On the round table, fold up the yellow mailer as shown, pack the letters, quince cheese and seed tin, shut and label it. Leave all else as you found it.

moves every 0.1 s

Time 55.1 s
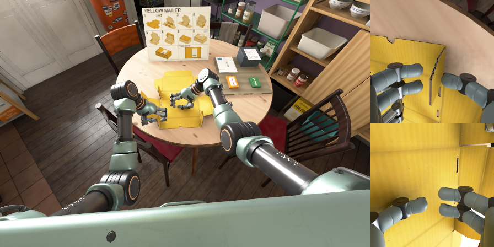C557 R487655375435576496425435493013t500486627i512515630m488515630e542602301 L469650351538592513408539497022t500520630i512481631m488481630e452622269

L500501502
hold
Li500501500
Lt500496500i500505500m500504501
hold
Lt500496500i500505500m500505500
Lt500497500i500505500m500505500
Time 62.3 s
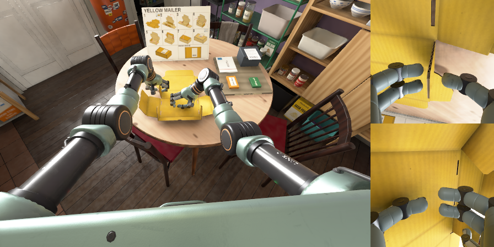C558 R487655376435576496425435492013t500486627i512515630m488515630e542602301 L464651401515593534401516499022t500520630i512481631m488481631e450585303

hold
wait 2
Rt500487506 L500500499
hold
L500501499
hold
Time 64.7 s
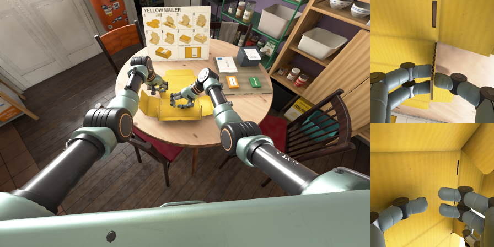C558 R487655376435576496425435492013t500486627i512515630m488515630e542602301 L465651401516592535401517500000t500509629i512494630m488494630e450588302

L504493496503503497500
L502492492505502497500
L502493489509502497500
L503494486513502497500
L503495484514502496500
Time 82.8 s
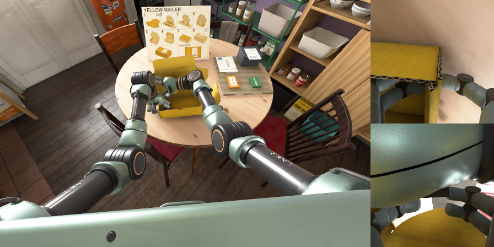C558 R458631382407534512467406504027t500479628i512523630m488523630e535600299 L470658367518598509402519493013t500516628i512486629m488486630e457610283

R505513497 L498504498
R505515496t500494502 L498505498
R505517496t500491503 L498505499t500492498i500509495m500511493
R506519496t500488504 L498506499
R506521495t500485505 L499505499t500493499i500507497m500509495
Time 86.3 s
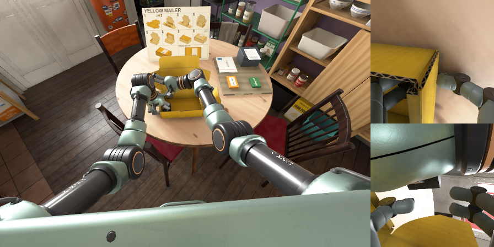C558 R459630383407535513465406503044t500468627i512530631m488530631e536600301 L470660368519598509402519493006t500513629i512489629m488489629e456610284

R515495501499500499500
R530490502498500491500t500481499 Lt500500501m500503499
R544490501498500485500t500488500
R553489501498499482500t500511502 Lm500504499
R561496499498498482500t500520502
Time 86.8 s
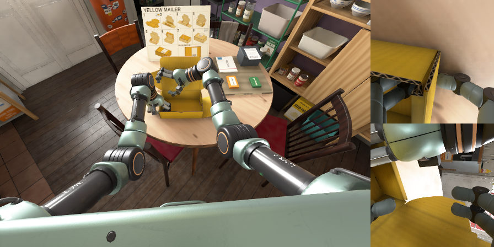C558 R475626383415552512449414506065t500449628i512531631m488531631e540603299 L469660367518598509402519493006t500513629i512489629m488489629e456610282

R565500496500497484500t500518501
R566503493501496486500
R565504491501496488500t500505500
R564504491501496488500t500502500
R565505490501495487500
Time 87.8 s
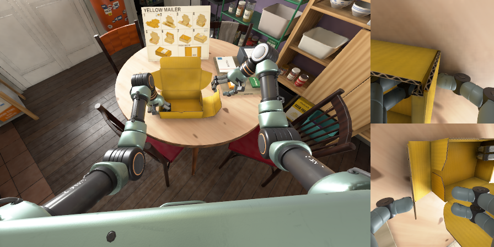C558 R543630376447585505415447494046t500468629i512531631m488531631e574606298 L469660367519598509402519493006t500513629i512489629m488489629e456610282

R550516493500496490500
R535525494500497492500
R516532497
R504530498
R499515500
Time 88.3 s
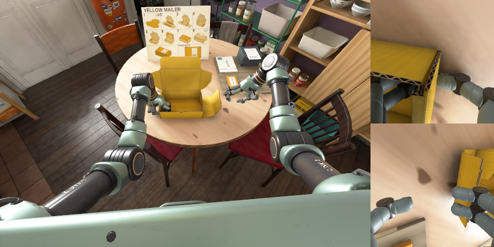C558 R559643374456590503411456490046t500468629i512531631m488531631e580607295 L469660367518598509402519493006t500513629i512489629m488489629e456610282

hold
hold
R499499499
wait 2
R498499499
hold
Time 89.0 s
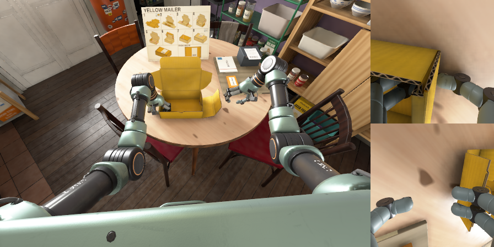C558 R559644374456590503411456490046t500468629i512531631m488531631e580607294 L469660367518598509402519493006t500513629i512489629m488489629e456610282

hold
hold
R498498490500503500500
R495496483500506500500
R488497486500505498500
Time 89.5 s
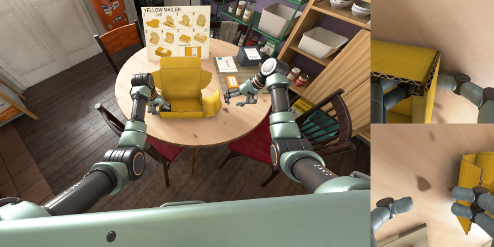C558 R558643370456590506410457495046t500468629i512531631m488531631e581610291 L469660367518598509402519493006t500513629i512489629m488489629e456610282

R481498494500502496500
R476500499500500495500
R476500499500500496500
R476501499500500499500
R476504499500500504500
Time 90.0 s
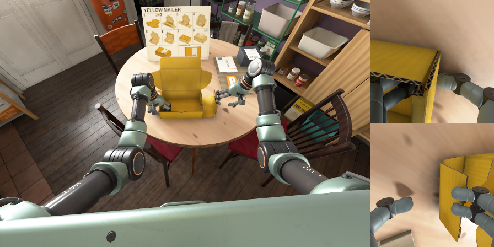C558 R546644369461592506408461495046t500468629i512531630m488531631e572613290 L469660367518598509402519493006t500513629i512489629m488489629e456610283

R474506499500499512500
R472506499500499519500
R471505500500498523500
R470505500500498524500i500500501
R472503498499499517500
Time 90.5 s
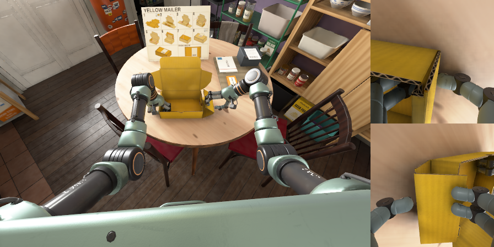C558 R531646369431573504427432493046t500468629i512530630m488531631e572615288 L469660367518598509402519493006t500513629i512489629m488489629e456610283

R474501497498500509500i500501501
R477499497499500499500
R481497498500500490500
R483496499500501483500
R484497500500502479500
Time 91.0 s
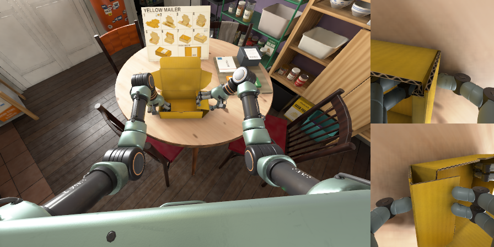C558 R521646368440580503420441495047t500467629i512531631m488531631e562616288 L469660367518598509402519493006t500513629i512490629m488489629e456610283

R484499500501502477500
R485501500501501477500
R488507500500501479500
R494513500500501482500i500499500m500499500
R498516500500501484500t500503500i500497499m500497499 Lt500499500i500500501m500503499
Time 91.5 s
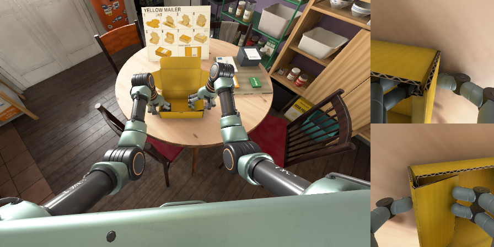C558 R517650368472596505404472496047t500468629i512532631m488531631e545613289 L469660367518598509402519493006t500513629i512489629m488489629e456610283

R500514500500501486500
R500508500500500491500t500504499i500496499m500496499
R500503499i500497500m500497500
hold
Rt500501500i500499500
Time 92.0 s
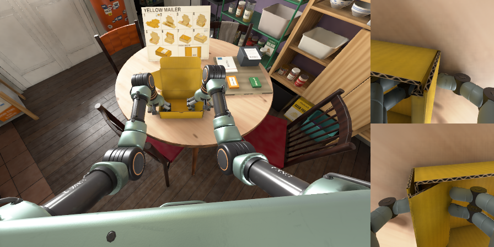C558 R517653368482598505402482497040t500470629i512528630m488527630e540612289 L469660367519598509402519493006t500513629i512489629m488489629e456610283

Rm500500501
R500501499501500500500t500503500i500498500m500498500
R500504500t500505499i500496499m500497499
R500506500502501500500t500506499i500495499m500495499
R501507500t500506499i500495499m500495499
R502507499t500506499i500495499m500495499
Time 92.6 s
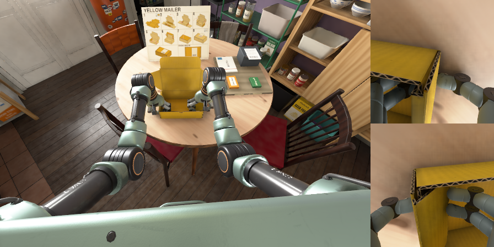C558 R517655369482598507402483497033t500474628i512525629m488524629e540613287 L469660367519598509402519493006t500513629i512489629m488489629e456610283

R502507499t500506499i500496499m500495499
R502506499t500506499i500496499m500495499
R502505499t500506499i500495499m500495499
R503504499t500506499i500495499m500495499
R503503499t500506499i500494499m500494499
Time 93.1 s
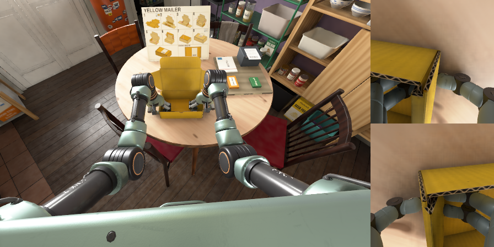C558 R519657369482598507402482497024t500479627i512520629m488520629e541614287 L469660367519598509402519493006t500513629i512489629m488489629e456610283

R503503499t500506499i500493499m500493499
R504502499t500506499i500492498m500492498
Rt500506498i500492497m500491497
Rt500507498i500491496m500491496
R501501499501500500500t500507498i500490496m500490496
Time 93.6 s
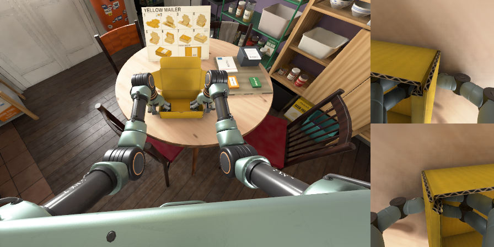C558 R520658369482598507402482497017t500483627i512518629m488517629e542614287 L469660367519598509402519493006t500513628i512489629m488489629e456610283

Rt500507498m500490496
R500500499500500500500t500508498i500490495m500489496
Rt500509498i500489495m500489495
Rm500489495
Rt500510497i500488494m500488494
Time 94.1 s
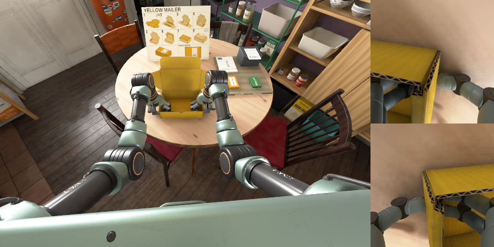C558 R520658369483598508402483497014t500485627i512516630m488515630e542614287 L469660367519598509402519493006t500513629i512489629m488489629e456610283

hold
Rt500511496i500487492m500487493
hold
hold
hold
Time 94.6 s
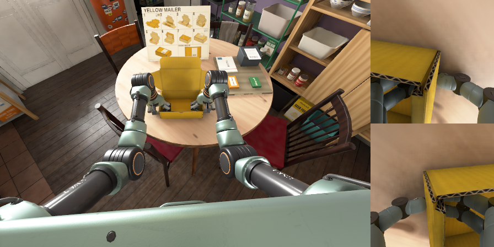C558 R520658369483598508401483497012t500485627i512515630m488514630e542614287 L469660367519598509402519493006t500513629i512489629m488489629e456610283

Rt500511496i500487491m500487492 L498501499500501500500i500500499m500502500
L499499500500502501500t500499500i500501500m500501500
Rt500509497i500488492m500488493 L500498500500503501500t500501500i500499500m500499500
Rt500508499i500489493m500489494 L501496501500503501500t500502500i500498500m500498500
L501494501500502501500t500503500i500496500m500496500
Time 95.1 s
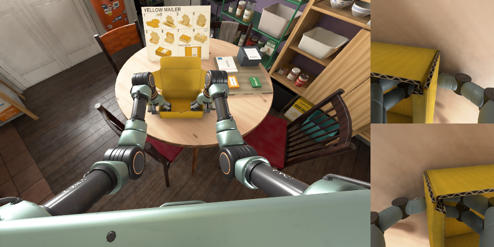C558 R520658368483598508401483497012t500485627i512514629m488514630e542614286 L470659367518598508402518497009t500514629i512488630m488488629e456610283

L501492500500502501500t500504500i500495500m500495500
Rm500491494 L501486499t500510500i500490500m500491500
Ri500490493 L500476499t500508501i500491501m500492501
Rm500491495 L500463500500500499500t500505500
L501454501500500498500
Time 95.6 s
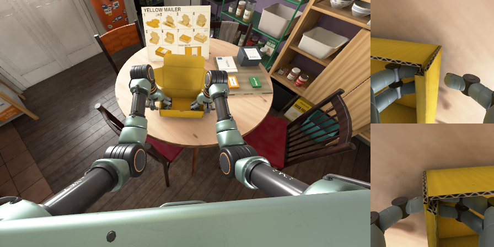C558 R520657368483598508402483497012t500485629i512513629m488513629e542614286 L470649367518598508402518499028t500524629i512478630m488479630e457608285

L509454504500499493500
L520459508500497487500
L536471515500495478500
L549481521500494471500
L555487523500493467500
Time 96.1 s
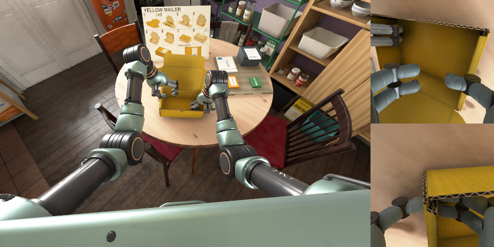C558 R520657368483598508402483497011t500485629i512513629m488513629e542614286 L484631374545589510411545493029t500524629i512477630m488478630e456601291

L556488523500493466500
L557491521501493467500
L560493518501494469500
L560497510502496474500
L559501504504498478500
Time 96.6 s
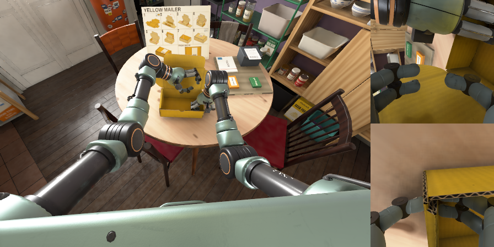C558 R520658368483598508402483497011t500485629i512513629m488513629e542615286 L516626384583553517449585487029t500524629i512477630m488478630e458595295

L546508500505499483500
L532512498505499487500
L513513497504499493500
L503511496
L497509496
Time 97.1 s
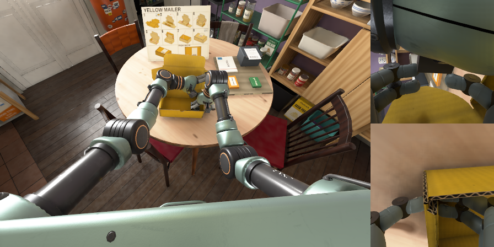C558 R520658368483598508402483497011t500485629i512513629m488513629e542615286 L530631385591535521466594492029t500524629i512477630m488478630e461593296

L496508496
R500502499 L496510496501500500500t500502501
R500503499 L496512496t500504502
R501503499t500509497i500489493m500491495 L495515495t500507503
R500504499 L494517495500500501500t500510504
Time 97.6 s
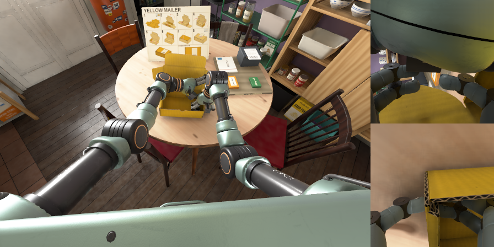C558 R521658369483598508402483497007t500487628i512511627m488511629e542615287 L529633385591534522466594494021t500516626i512477630m488478630e460593297

R500504499 L494518494t500513505
R500505499t500507498i500491495m500492496 L494520494t500516506
Lt500519506
Lt500522507
Lt500524507
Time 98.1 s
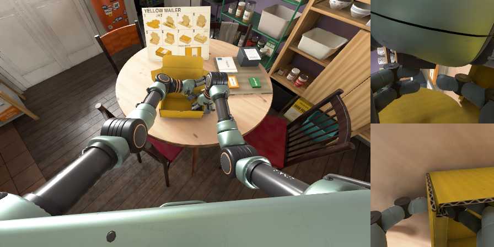C558 R521659370483598508402483497005t500488628i512510628m488510629e543615288 L528635385591535522465593495019t500513626i512477630m488478630e460593298

Lt500527507
Lt500528507
L497518494499500499500t500529507
Lt500529506
Lt500529505
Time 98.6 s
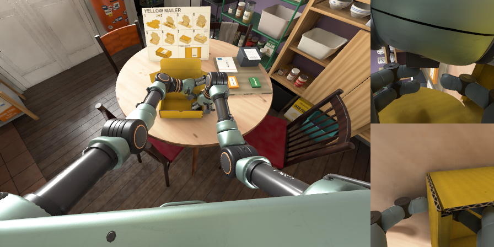C557 R521659370483598508402483497006t500488628i512510628m488510630e543615288 L528634386591536523464593495024t500519627i512477630m488478630e460593298

Rt500506499i500491494m500492495
Rt500503501i500493495m500494496
Rt500502501i500494496m500495497 Lt500527504
Ri500495496m500496497
Rt500502500i500496498m500497498
Rt500501499i500497498 Lt500526504
Ri500498499
R502501500i500499499m500498499 L497521494
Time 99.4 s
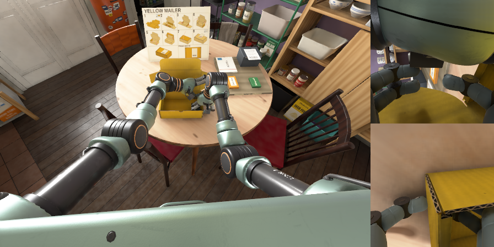C557 R521660370482598508402483497007t500487629i512510628m488510629e543615288 L528633386590536523464593495027t500521626i512477630m488478630e460593298

R501499500t500501500i500499500m500499500 L497515495499500499500
R501498501t500499500i500501500m500501500 L498508497499500500500
R500496501t500498501i500502500m500502500 L498502498499500500500t500524504
R499493501t500496500i500503499m500503499 L497497499t500520503
R499489501t500495500i500504499m500504499 L496492499499500499500t500515502
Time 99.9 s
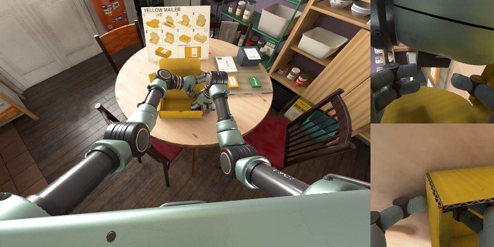C558 R520658369482598508402482497011t500485630i512513628m488513630e542614287 L528631385589538523462592494039t500533629i512477630m488478630e461595295

R499484500t500491500i500509501m500510500 L493488499499500501500t500509502
R499471499500499500500i500508502m500509501 L482486499498500505500t500499501
R500459498i500506502 L469488497497500510500t500485500
R503451499501499500500 L458491497496500514500t500483499
R509455499502499500500i500502501 L454494496497500515500
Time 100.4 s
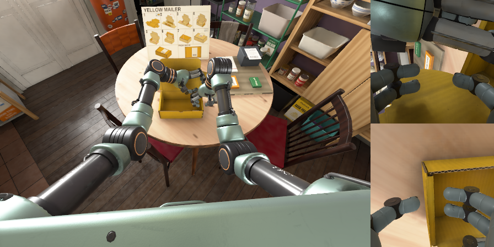C558 R521642368482598508402482496029t500476630i512522630m488522630e541612289 L517626385584551521451586489036t500531631i512477630m488478630e458598293

R530473502506496501500 L453494494499500514500
R552493503510493501500 L453495490502500513500t500497499
R564504501511490500500 L457494487504500512500
R566503499510488498500 L457494486504500512500
R565500496508486495500 L456494486504500512500
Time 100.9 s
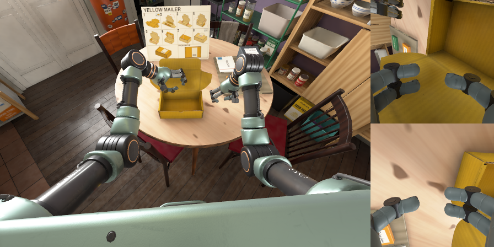C558 R545636370480596520403484480030t500476630i512523630m488522630e562616287 L492624380569568523432573491029t500524629i512477630m488478630e451605289

R564498494506485493500 L455494486504501513500
R563497493502486493500 L455495486504501512500
R564496492499487492500 L455494486504500512500
R563495493497488492500 L456495486504500512500
R564494493496488492500 L455494486504500513500
